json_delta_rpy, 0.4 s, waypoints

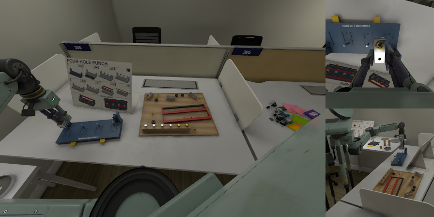R 726 237 125, 0 -1 -100, 36 93 -1, 26. Base. Head -28 48. Camera 226 -37 543, 59 -31 -74, -47 -88 0

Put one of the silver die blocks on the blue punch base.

{"arm": {"position": {"x": 3.3, "y": 35.6, "z": -28.8}, "rotation": {"roll": 0.6, "pitch": -0.3, "yaw": -0.3}, "grip": 0.14}, "base": {"forward": 0.1, "left": 0.1, "turn_left": 0.0}}
